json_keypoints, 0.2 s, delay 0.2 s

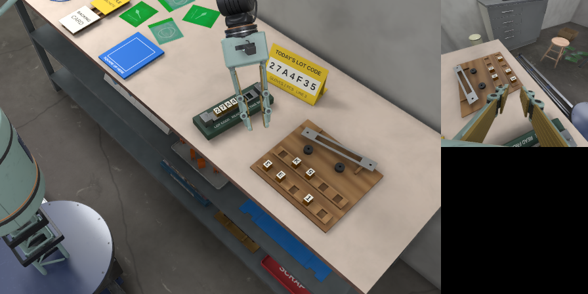R 673 -436 938, -31 -59 -74, -83 55 -10, 35. Base. Camera 67 -990 1986, 37 44 -82, 74 -67 -3
{"arm": {"points": [710.6, -364.3, 1026.6, 696.0, -450.9, 940.3, 650.8, -420.6, 934.9]}, "base": [0.0, 0.0, 0.000]}

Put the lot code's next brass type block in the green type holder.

{"arm": {"points": [646.1, -433.2, 1022.4, 667.0, -504.2, 924.1, 612.7, -498.3, 923.4]}}
